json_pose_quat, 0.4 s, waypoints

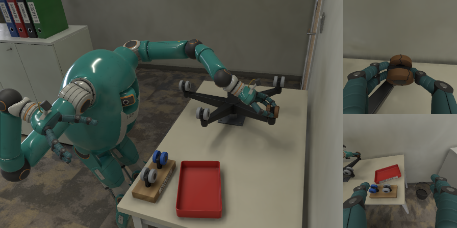R 257 -497 310, 86 9 -51, 2 -99 -13, 126, tips 0 -75 146, 12 74 147, -12 74 147. L 771 12 162, 84 -1 -54, -2 -100 -1, 41, tips 0 28 144, 12 -30 146, -12 -30 146. Base. Camera 784 -1029 796, -34 78 -53, 94 34 -9
{"right": {"position": [0.257, -0.497, 0.310], "rotation": [0.063, -0.867, 0.022, -0.493], "gripper": 0.126, "thumb": [0.000, -0.075, 0.146], "index": [0.012, 0.074, 0.147], "middle": [-0.012, 0.074, 0.147]}, "left": {"position": [0.771, 0.012, 0.162], "rotation": [0.001, 0.878, -0.012, 0.478], "gripper": 0.041, "thumb": [0.000, 0.028, 0.144], "index": [0.012, -0.030, 0.146], "middle": [-0.012, -0.030, 0.146]}, "base": [0.000, 0.000, 0.000]}

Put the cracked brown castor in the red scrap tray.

{"right": {"position": [0.255, -0.497, 0.311], "rotation": [0.062, -0.867, 0.022, -0.494]}, "left": {"position": [0.766, 0.006, 0.208], "rotation": [0.015, 0.877, -0.027, 0.479], "gripper": 0.025, "thumb": [0.000, -0.014, 0.121], "index": [0.012, 0.008, 0.131], "middle": [-0.012, 0.008, 0.131]}}
